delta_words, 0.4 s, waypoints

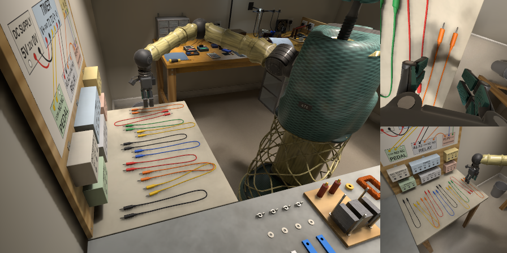R -213 620 1039, 0 100 0, -28 0 96, 78. Base. Camera 676, 2 61 80, 100 -3 0

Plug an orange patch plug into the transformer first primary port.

R left 5 tipaway 0 close 40 B500500500
